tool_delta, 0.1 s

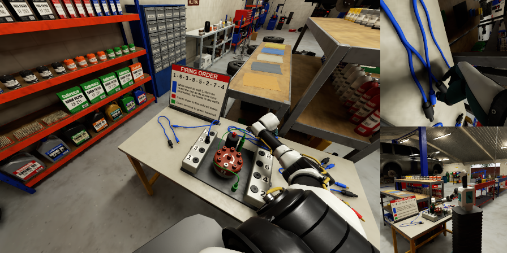R 504 632 525, 41 83 -37, 32 25 91, 20, tips 15 22 124, 15 71 125, 6 43 74, -10 40 66, -21 39 59. Base. Head -30 42. Camera 651, 1 69 72, 100 -1 0

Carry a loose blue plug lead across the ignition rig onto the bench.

R501499504501500500494t500505500i500497501m500500500r500500500l500500500 B500500500
